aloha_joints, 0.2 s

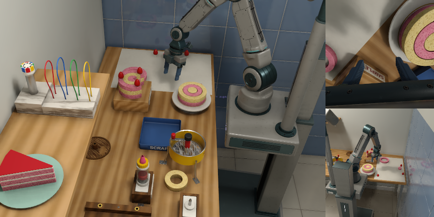R joints 44 26 22 122 3 32 -79, 461 -145 973, 11 15 -98, -80 61 1, 68. Torso joints 581. Base. Camera 295 1381 2095, 10 -74 -66, -99 -16 3
[0.767, 0.450, 0.381, 2.129, 0.048, 0.553, -1.385, 0.61, 0.581, 0.000, 0.000, 0.000]

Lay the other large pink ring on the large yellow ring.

[0.624, 0.533, 0.252, 1.975, -0.002, 0.590, -1.154, 0.61, 0.581, 0.000, 0.000, -0.001]
